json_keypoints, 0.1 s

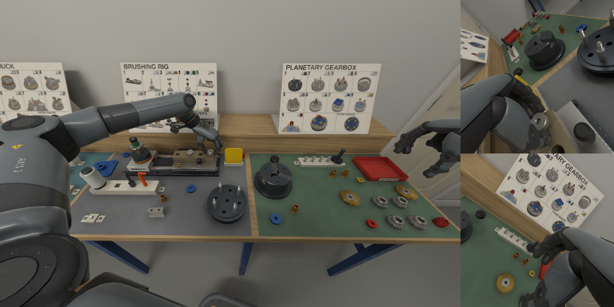R 500 -339 1144, 0 0 -100, 99 17 0, 62, tips 17 7 124, 27 86 125, 6 86 125, -13 40 67. L 601 239 954, 0 0 -100, -20 98 0, 29, tips 17 -23 124, 25 -68 125, 6 -69 125, -14 -43 57. Base. Head 15 42. Camera 131 23 1400, 72 19 -67, 26 -97 0
{"right": {"points": [500.3, -339.4, 1264.5, 459.3, -346.3, 1144.6, 540.4, -332.2, 1144.3], "thumb": [17.0, 7.3, 123.8], "index": [27.1, 86.1, 125.1], "middle": [5.6, 86.1, 125.2], "ring": [-13.1, 40.1, 66.8]}, "left": {"points": [601.4, 239.0, 1074.4, 596.5, 263.4, 954.5, 606.1, 215.5, 954.3], "thumb": [17.3, -23.4, 123.8], "index": [25.4, -68.3, 125.0], "middle": [5.6, -69.2, 125.0], "ring": [-13.5, -42.6, 56.6]}, "base": [0.0, 0.0, 0.000], "head": [0.262, 0.734]}

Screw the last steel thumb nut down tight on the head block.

{"right": {"points": [500.4, -340.3, 1263.6, 459.4, -347.2, 1143.7, 540.7, -333.2, 1143.5], "thumb": [16.9, 7.4, 123.8], "index": [27.2, 86.5, 125.0], "middle": [5.6, 86.3, 125.2], "ring": [-13.1, 40.1, 66.9]}, "left": {"points": [600.5, 238.7, 1074.2, 584.5, 261.9, 954.1, 617.0, 214.4, 954.4], "thumb": [17.3, -20.4, 123.8], "index": [26.5, -73.3, 125.0], "middle": [5.6, -73.6, 125.0], "ring": [-13.5, -39.6, 63.6]}}
